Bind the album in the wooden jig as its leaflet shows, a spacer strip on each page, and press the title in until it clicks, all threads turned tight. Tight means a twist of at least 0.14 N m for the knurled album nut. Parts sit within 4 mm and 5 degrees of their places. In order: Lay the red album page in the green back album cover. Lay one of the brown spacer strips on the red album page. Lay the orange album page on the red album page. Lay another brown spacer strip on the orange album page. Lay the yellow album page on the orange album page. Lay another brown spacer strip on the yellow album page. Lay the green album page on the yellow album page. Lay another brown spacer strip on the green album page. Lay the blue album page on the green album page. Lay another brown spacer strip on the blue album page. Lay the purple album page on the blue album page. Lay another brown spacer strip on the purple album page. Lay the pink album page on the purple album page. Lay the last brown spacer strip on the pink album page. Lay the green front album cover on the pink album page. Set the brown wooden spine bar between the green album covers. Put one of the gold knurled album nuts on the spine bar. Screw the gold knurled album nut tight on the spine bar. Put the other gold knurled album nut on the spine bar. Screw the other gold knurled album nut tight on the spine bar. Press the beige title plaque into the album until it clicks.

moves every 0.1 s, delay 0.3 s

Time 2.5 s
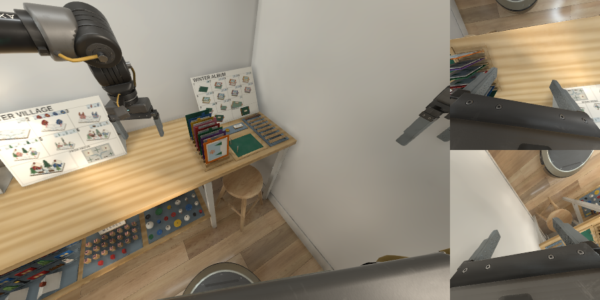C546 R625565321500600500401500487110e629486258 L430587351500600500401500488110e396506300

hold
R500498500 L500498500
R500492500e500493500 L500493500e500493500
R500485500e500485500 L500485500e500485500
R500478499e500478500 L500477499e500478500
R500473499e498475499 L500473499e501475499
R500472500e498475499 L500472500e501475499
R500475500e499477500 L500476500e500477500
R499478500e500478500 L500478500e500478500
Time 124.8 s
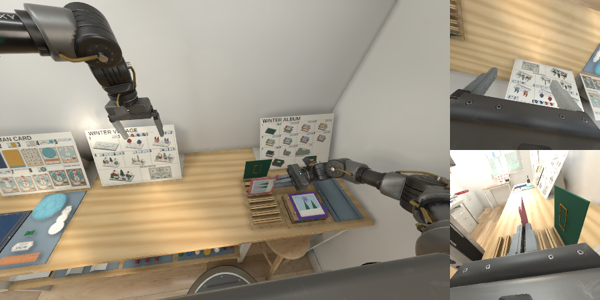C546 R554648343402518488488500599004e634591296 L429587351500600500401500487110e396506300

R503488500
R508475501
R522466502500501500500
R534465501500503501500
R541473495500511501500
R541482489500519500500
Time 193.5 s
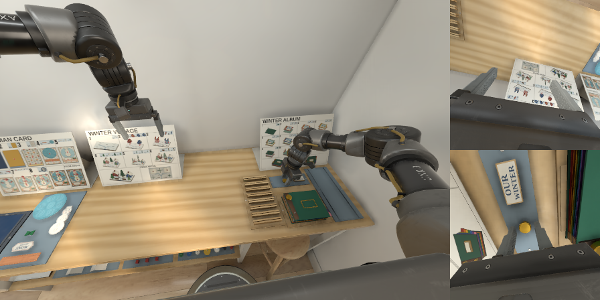C546 R582678363500600500512500401037e612573323 L429587351500600500401500487110e396506300

hold
R500500500
hold
hold
R500500500500499500500
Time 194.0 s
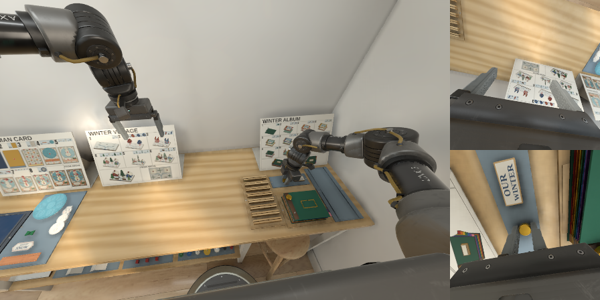C546 R582679363500600500512500401023e612574323 L429587351500600500401500487110e396506300

R500498499500493500500
R500494499500485500500
R500488499500473500500
R500484498499462500500
R501480496499451500500
R501478496500446500500
R500478495500443500500e504474501
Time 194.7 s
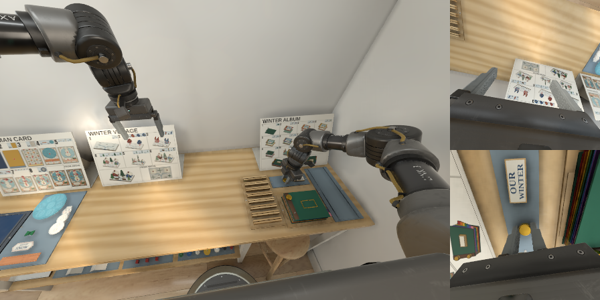C546 R582676363500600500538500408023e613570323 L429587351500600500401500487110e396506300

R500479493500442500500e504474500
R499481489500440500500e505476499
R499484484500441500500e509485496
R498488477499441500500e512491492
R497491472499441500500e514496490
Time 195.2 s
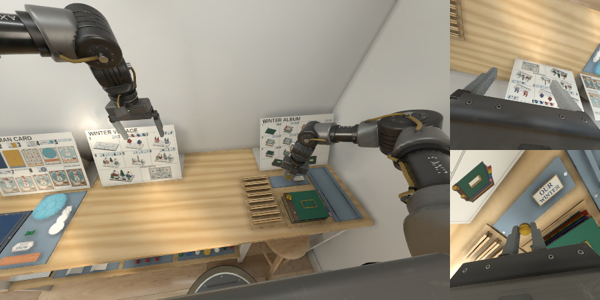C546 R582665360500600500597500478023e616558323 L429588351500600500401500487110e396506300

R496495466500441500500e515499489
R495497463500440500500
R495498461500441500500e514501489 Le500500501
R496499461499441500500e513504489
R496499461499442500500
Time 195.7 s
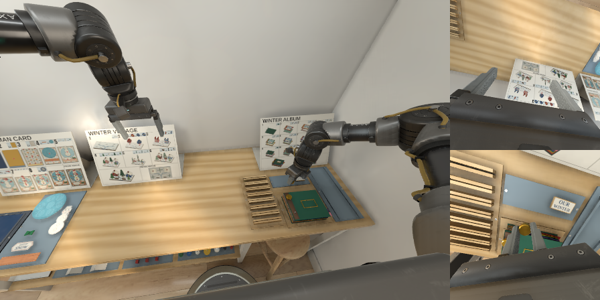C546 R581660347500600500570500572023e622555318 L429587351500600500401500487110e396506300

R496499462499442500500
R495499463500444500500
R496499465500448500500
R497501471499458500500e506507495
R498505478499469500500e505512495
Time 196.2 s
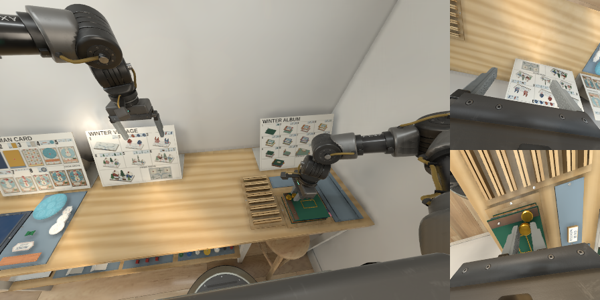C546 R578660328500600500476500597023e627557314 L429588351500600500401500488110e396507300

R498510487500482500500
R500512493500492500500
R500509497
R500505498
hold
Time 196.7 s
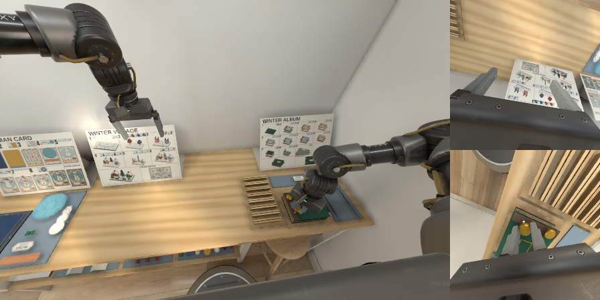C546 R577662316500600500427500569023e629561312 L429587351500600500401500487110e396506300

hold
hold
R500501500
R499502501
R499504500
R499505500
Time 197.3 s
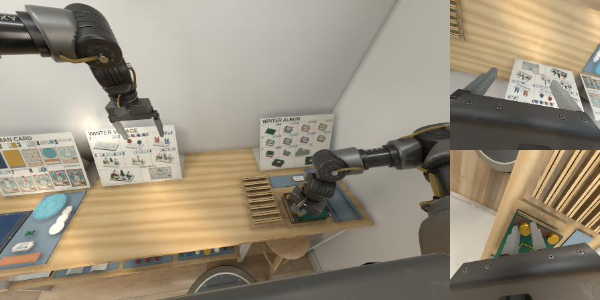C546 R577664316500600500427500568023e629562312 L429587351500600500401500487110e396507300

R500505500500506500500
R500503500500516500500
R500502500500530500500
R500502500500543500500
R500501500500552500500
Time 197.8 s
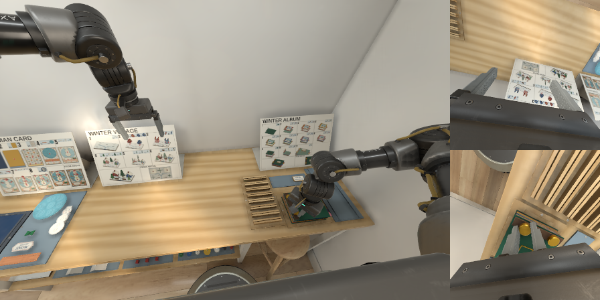C546 R577666316500600500431500572023e628564313 L430587351500600500401500487110e396507300

R500501500500555500500
R500501500501555500500
R500501500501555500500
R500501499500556500500
R500501499500555500500
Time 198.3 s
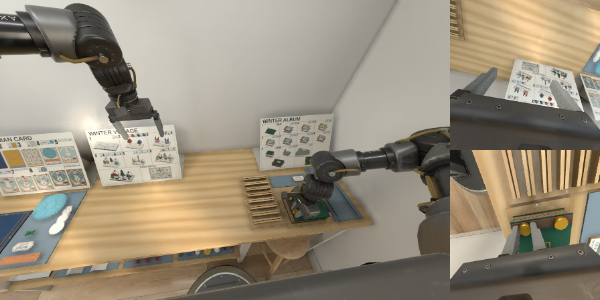C546 R577666316500600500502500600023e629566311 L429587351500600500401500487110e396507300

R500501499500555500500
R500501499500555500500
R500501499500555500500
R500501499500555500500
R500501499500556500500
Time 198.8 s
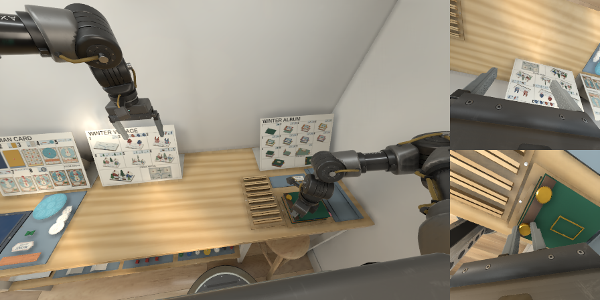C546 R577666316500600500582500557023e630568310 L429587351500600500401500487110e396507300

R500501499500556500500
R500501499500556500500
R500501499500556500500
R500501499500556500500
R499501499500555500500
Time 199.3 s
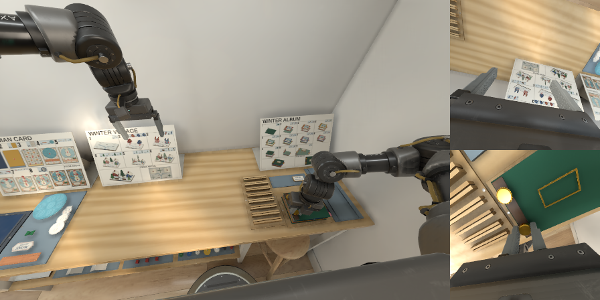C546 R577666316500600500594500467023e631570309 L429587351500600500401500487110e396507300

R499501499500555500500
R499501499500555500500
R499501499500555500500
R499501500500555500500
R499501500500555500500
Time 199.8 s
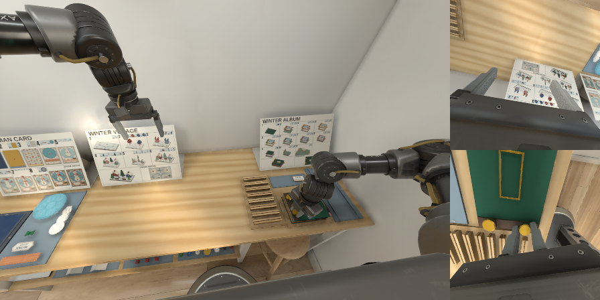C546 R577667316500600500527500404023e631571308 L429587351500600500401500487110e396507300

R500501500500556501500
R500501500500555501500
R500500500500555500500
R500501500500555500500
R500501500500552500500
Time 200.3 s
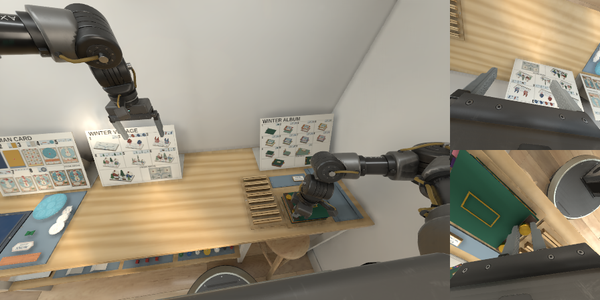C546 R577667316500600500438500422023e632573307 L429587351500600500401500487110e396507300

R500501500500543500500
R500501500500531500500
R500501500500517501500
hold
hold
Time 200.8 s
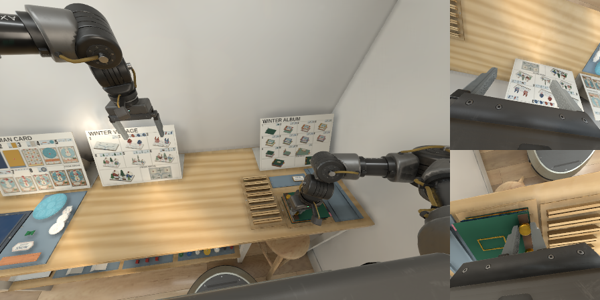C546 R577667316500600500400500495023e632575306 L430587351500600500401500487110e396507300

R500500500500500500500
hold
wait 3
R500501500500487500510
R500501500500472500509
R500501500500456500500
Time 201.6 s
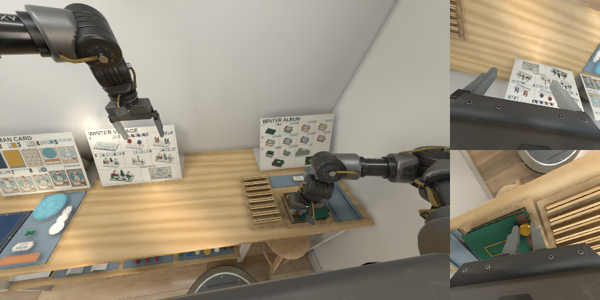C546 R577667316500600500400500505023e632575306 L429587351500600500401500487110e396507300

R500501500500444500500
R500500500500437500500e501497501
R500500500500435500500
R499499500500436500500
R499500500500436500500
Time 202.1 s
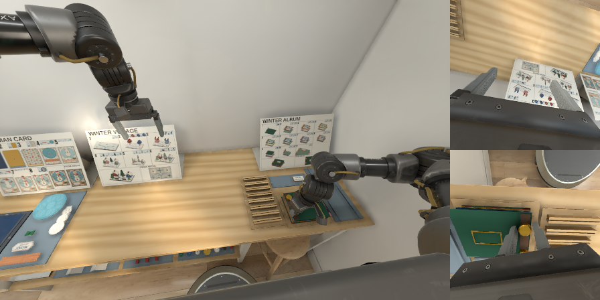C546 R577667316500600500418500443032e632575306 L429587351500600500401500487110e396507300

R500500500500435500500e499496502
R500500500500436500500
R500500500500436500500
R500500499500435500500
R500500500500435500500
